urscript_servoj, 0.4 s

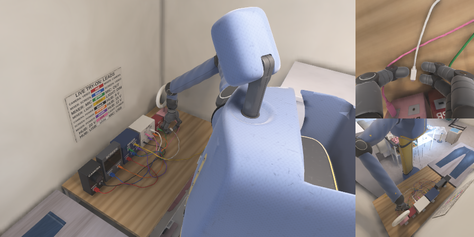R joints 52 79 -94 75 -48 1 36, 487 -869 4, -1 -3 -100, 63 78 -3, 24, tips 0 -24 158, 15 23 161, -15 22 160. Torso joints 914. Base. Camera 96 514 1234, 19 -76 -61, -96 -28 4
servoj([0.9030, 1.3870, -1.6419, 1.3118, -0.8451, 0.0217, 0.6309])
rq_move(215)
set_thumb([0.000, -0.024, 0.158])
set_index([0.015, 0.023, 0.161])
set_middle([-0.015, 0.022, 0.160])
set_torso([0.914])
set_base([0.000, 0.000, 0.0000])

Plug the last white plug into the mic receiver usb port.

servoj([0.8975, 1.3826, -1.6434, 1.3093, -0.8378, 0.0176, 0.6337])
set_thumb([0.000, -0.024, 0.159])
set_index([0.015, 0.023, 0.162])
set_base([0.000, 0.000, -0.0001])
